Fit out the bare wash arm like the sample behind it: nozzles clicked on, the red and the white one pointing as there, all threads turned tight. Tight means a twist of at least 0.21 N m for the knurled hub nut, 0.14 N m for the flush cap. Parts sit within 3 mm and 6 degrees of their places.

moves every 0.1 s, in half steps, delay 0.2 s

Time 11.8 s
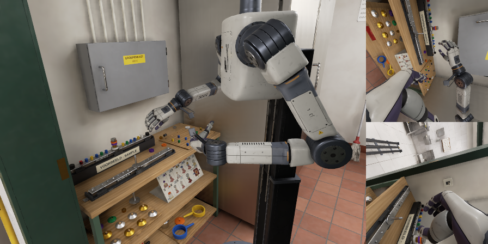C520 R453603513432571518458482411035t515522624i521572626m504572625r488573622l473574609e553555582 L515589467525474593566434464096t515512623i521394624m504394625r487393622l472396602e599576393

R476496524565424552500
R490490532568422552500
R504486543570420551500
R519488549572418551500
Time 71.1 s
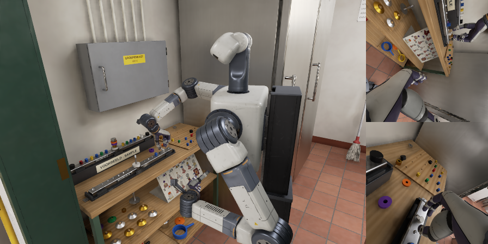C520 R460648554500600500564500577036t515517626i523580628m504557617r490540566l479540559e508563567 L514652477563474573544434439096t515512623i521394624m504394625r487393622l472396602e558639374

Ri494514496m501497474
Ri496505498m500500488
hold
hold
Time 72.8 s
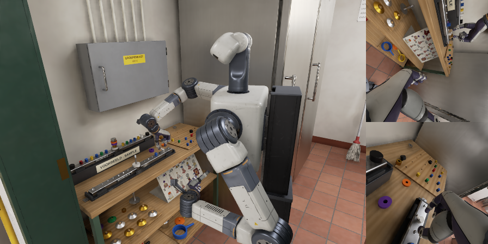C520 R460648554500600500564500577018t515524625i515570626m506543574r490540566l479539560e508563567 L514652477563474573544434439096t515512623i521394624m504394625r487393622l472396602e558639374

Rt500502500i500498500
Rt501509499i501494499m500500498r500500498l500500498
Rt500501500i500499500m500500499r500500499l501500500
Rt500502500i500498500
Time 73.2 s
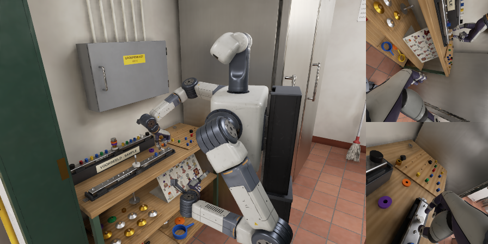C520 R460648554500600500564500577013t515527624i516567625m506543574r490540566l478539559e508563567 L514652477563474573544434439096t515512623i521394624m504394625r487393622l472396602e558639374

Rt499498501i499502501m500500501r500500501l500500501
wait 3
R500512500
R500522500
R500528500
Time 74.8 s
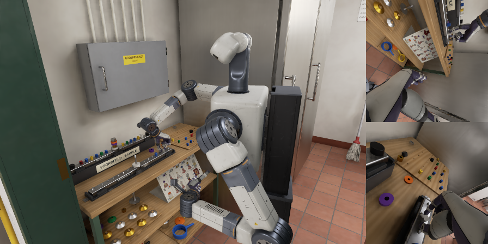C520 R460653554500600500564500577006t515532625i515562626m506543574r490540566l478539560e507567567 L514652477563474573544434439096t515512623i521394624m504394625r487393622l472396602e558639374

R499500498t500503499i501494498
Rt501507497i502489497m500500499r500500499l501500499
Rt501511496i502484496m500500497r500500497l501500497
Rt501512496i502483495
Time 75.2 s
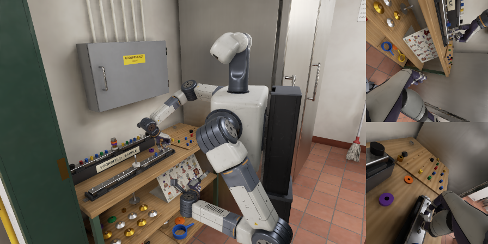C520 R460653554500600500564500577003t515535624i515561626m506544574r490540566l479539559e507567566 L514652477563474573544434439096t515512623i521394624m504394625r487393622l472396602e558639374

Rm500500497r500500497l501500497
Rm500500497r500500497l501501497
Rm500500497
Ri503485495m500500497r500500497l500500498
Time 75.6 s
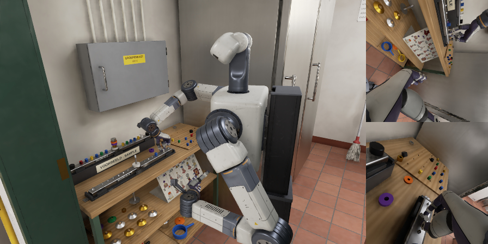C520 R460653554500600500564500577002t515535624i515560626m506544570r490540562l479539556e507567566 L514652477563474573544434439096t515512623i521394624m504394625r487393622l472396602e558639374

Rm500500497l500500498
Rt501513496m500500497r500501497l500500498
hold
Rm500500497l500501499
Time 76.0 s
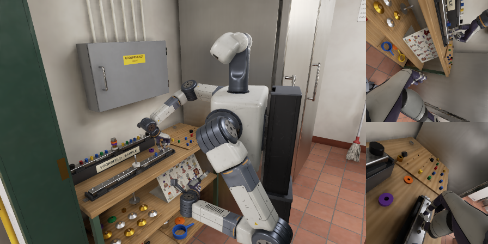C520 R460653554500600500564500577002t515535624i516560626m506544566r490540559l479540553e507567566 L514652477563474573544434439096t515512623i521394624m504394625r487393622l472396602e558639374

hold
Rm500501498r499501499l500501499
hold
hold
Rt502512496r500501499l500501499
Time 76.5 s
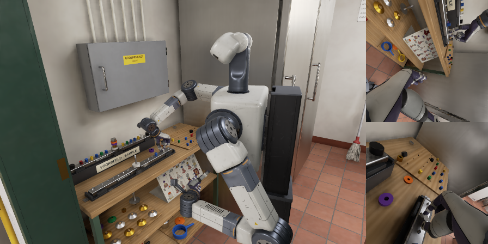C520 R460653554500600500564500577003t515535624i516560626m506545563r490542556l478542551e507567566 L514652477563474573544434439096t515512623i521394624m504394625r487393622l472396602e558639374

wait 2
Rt501507498i501493498m500500501r500499501l500499501
Rt499496500i500504500m500500502r500499503l500499502
Rt500495500i500505500m500500503l501499503
Ri499503500r500500503
Rt502498500m500500502l501500502
Ri498500500m500500502r500500502
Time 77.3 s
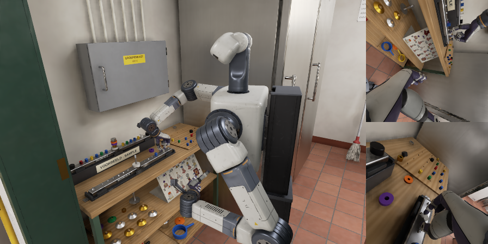C520 R460653554500600500564500577009t515531624i516565626m506545566r490541559l478541553e507567566 L514652477563474573544434439096t515512623i521394624m504394625r487393622l472396602e558639374

Rt502501500i499499500
Rt501506499i501493499m500500502l500500501
Rt500513497i502486497r500499501
Rt500517496i503482496
Rt497513497
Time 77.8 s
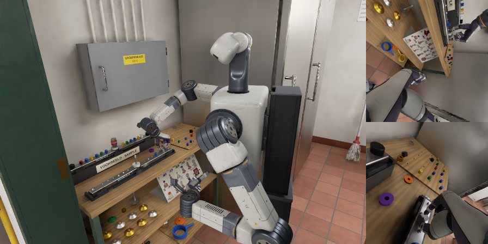C520 R460653554500600500564500577003t518535623i516562626m507545568r490541561l478541555e507567566 L514652477563474573544434439096t515512623i521394624m504394625r487393622l472396602e558639374

Rm500500501r500500501
Ri502484495
Rt497513496l501499501
hold
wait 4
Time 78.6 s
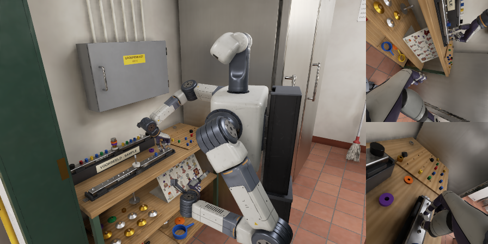C520 R460653554500600500564500577002t516536624i516561627m507545569r490540563l479540556e507566566 L514652477563474573544434439096t515512623i521394624m504394625r487393622l472396602e558639374

Rt500498500i500500499
Rt500495500i500503499
Rt500494500i500504500
Ri500502500
Rt501498500i499501500
hold
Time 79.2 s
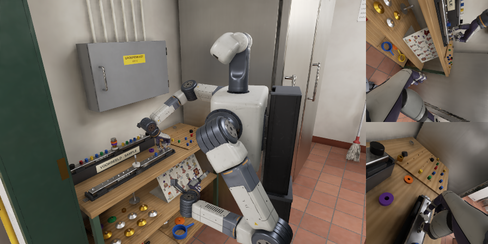C520 R460653554500600500564500577009t516530624i516565627m507545570r490540563l479540556e507567566 L514652477563474573544434439096t515512623i521394624m504394625r487393622l472396602e558639374

hold
Rt500504499i500497499
Rt500511498i501490498
Rt500516496i502484496
Rt497514496i503483496
hold
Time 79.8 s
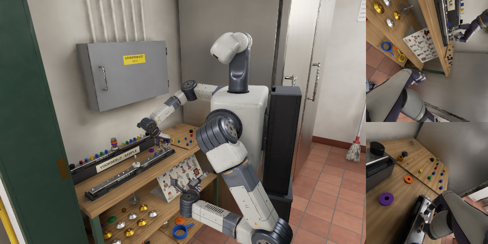C520 R460653554500600500564500577003t517535624i515562626m507545569r490540563l479540556e507567566 L514652477563474573544434439096t515512623i521394624m504394625r487393622l472396602e558639374

hold
hold
hold
Rt498513496
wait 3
Rt501513496
Rt501507497i501491497
Rt500498499i499500499
Rt500494500i499504499
hold
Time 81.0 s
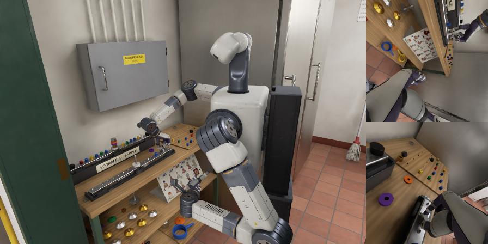C520 R460653554500600500564500577002t517535624i516561627m507545570r490540563l479540556e507567566 L514652477563474573544434439096t515512623i521394624m504394625r487393622l472396602e558639374

Rt499497501i500502500
Ri501501500
Rt498500500
Rt500500499i499500500
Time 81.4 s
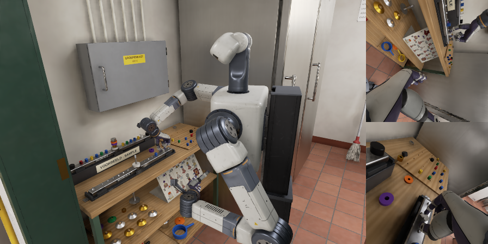C520 R460653554500600500564500577009t515530624i516565626m507545570r490540563l479540556e507567566 L514652477563474573544434439096t515512623i521394624m504394625r487393622l472396602e558639374

Rt499499500i499500500m500500502r500500502l500500501
Rl500500502
Rt499501501i500496500m500499504r500500503l500499503
Rt500505500i501493500
Ri501493500
Rt500506500i500498499
Rt500502500
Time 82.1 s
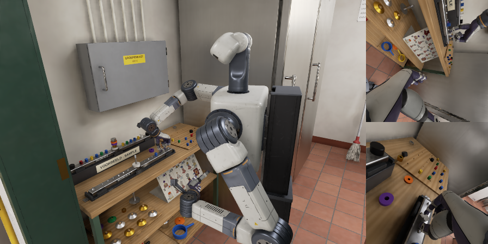C520 R460653554500600500564500577005t515532625i515562626m507544574r490540566l479539559e507567567 L514652477563474573544434439096t515512623i521394624m504394625r487393622l472396602e558639374

Rt500504499i501491498r500500499
Rt501508497i503485496m500500497r500500497l500501498
Rt501511496i503481495l501500497
Ri503483494m500500497r500500497l501501497
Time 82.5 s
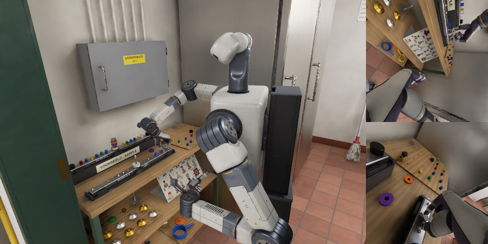C520 R460653554500600500564500577003t515535625i515562626m507544574r490540566l479539559e507567566 L514652477563474573544434439096t515512623i521394624m504394625r487393622l472396602e558639374

Rt501512496m500500497r500500497l501501497
Rm500500497r500500497
Ri502485495m500500497r500500497l500500498
Rm500500497r500500497l500500498
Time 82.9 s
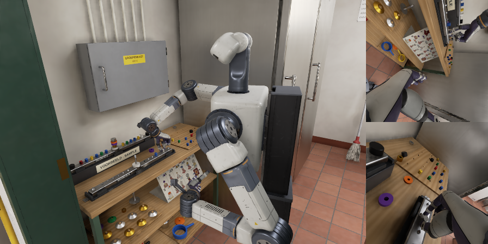C520 R460653554500600500564500577002t516534624i516559626m507544570r490540562l479540555e507567566 L514652477563474573544434439096t515512623i521394624m504394625r487393622l472396602e558639374

hold
Rm500500497r500501498l500501498
hold
hold
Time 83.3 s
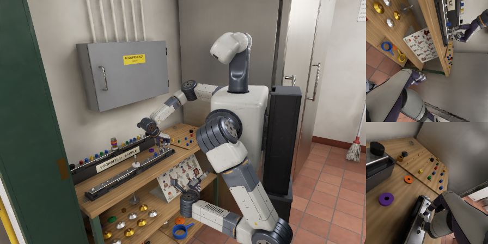C520 R460653554500600500564500577003t516534624i516559626m507544565r490541558l479541552e507567566 L514652477563474573544434439096t515512623i521394624m504394625r487393622l472396602e558639374

Rm500501498r499501499l500501499
hold
hold
Rr500501499
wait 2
Rt501510497i502490497m500500501r500500501l500500501
Rt500498500i500502500m500500502r500499502
Rt500495500i500505500m500500503r500499503l500499502
Rl501499502
Rt501498500i499502500m500500502r500500502
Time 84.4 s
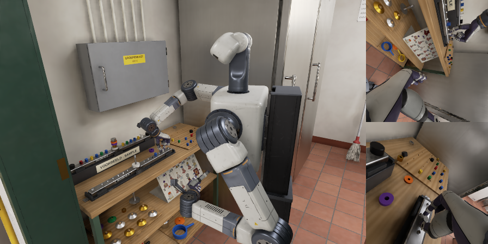C520 R460653554500600500564500577006t516532624i516560626m507545564r490542558l478542552e507567566 L514652477563474573544434439096t515512623i521394624m504394625r487393622l472396602e558639374

Rt501499500i499501500m500500502r500500502l501500502
hold
Rt501504499i500495499m500500502
Rt500511498i501488498r500500501
Rt501517496i503483496l500500501
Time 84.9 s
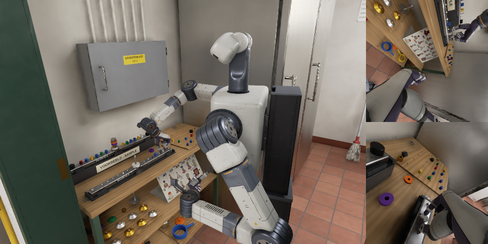C520 R460653554500600500564500577010t516529624i515564626m507545568r490541561l479541555e507567566 L514652477563474573544434439096t515512623i521394624m504394625r487393622l472396602e558639374

Rt497515497i503484496
Rt497514496
Rm500500501
Rr500500501
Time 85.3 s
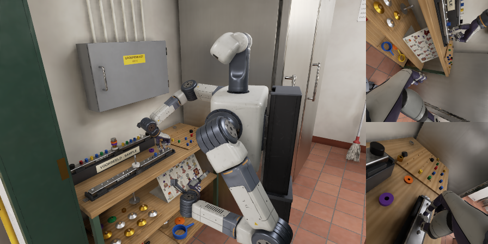C520 R460653554500600500564500577003t516534624i517559626m507545569r490541562l478541556e507566566 L514652477563474573544434439096t515512623i521394624m504394625r487393622l472396602e558639374

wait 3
Rt498514495i502485494
hold
Rt501514496i501486495
Rt500507498i500493498
Rt499498500i500502500
Rt499495500i500505500
hold
hold
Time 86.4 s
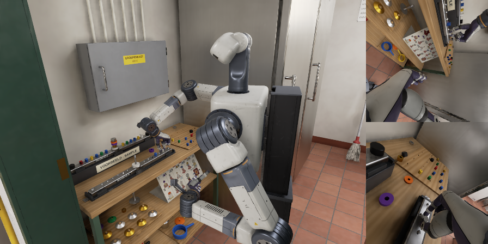C520 R460653554500600500564500577005t516532624i516560626m507545570r490541563l478541556e507567566 L514652477563474573544434439096t515512623i521394624m504394625r487393622l472396602e558639374

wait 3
Ri500500499m499500502r500500502l500499501
Rt500501500l500500502
Rt499499500i499503499r500500502l500500502
R500496500t499497500i499504500m500500502l500500501
R500490500t500497500r500499501l500499501
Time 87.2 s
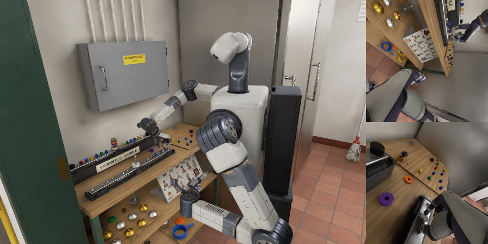C520 R460653554500600500564500577010t515529624i516563625m506545571r490541564l478541558e507567566 L514652477563474573544434439096t515512623i521394624m504394625r487393622l472396602e558639374

R500480500m500499501r500499501
R500470500m500499501
R500462500l501499501
R500456500m500499501
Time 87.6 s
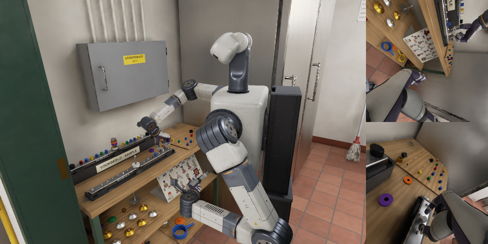C520 R460650554500600500564500577014t515526624i515567625m506544573r490540566l478540559e508564567 L514652477563474573544434439096t515512623i521394624m504394625r487393622l472396602e558639374

R500468500
hold
R500498500
hold
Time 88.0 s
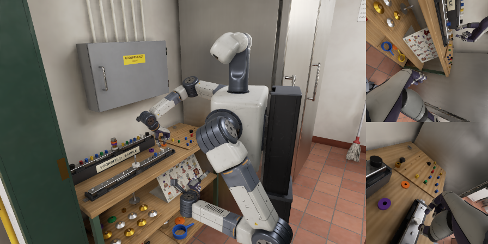C520 R460643554500600500564500577014t515526624i515567625m506544575r490540566l479539560e509561568 L514652477563474573544434439096t515512623i521394624m504394625r487393622l472396602e558639374

hold
Ri500502500
Rt500493502i501510502m500500508
Rt500480502i503522502m499509529
Rt500469500i506530500m498537546
Rt500470497i505526497m498559539
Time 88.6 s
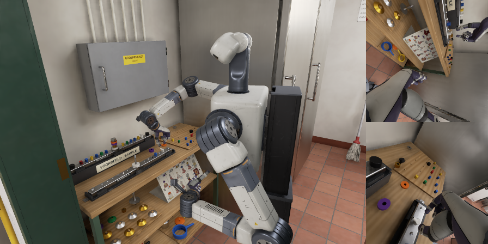C520 R460643554500600500564500577021t515522626i516574627m506543580r490540566l479539560e509561568 L514652477563474573544434439096t515512623i521394624m504394625r487393622l472396602e558639374

Ri506517496m501547520
Ri503508498m502529503
Rt500497499
hold
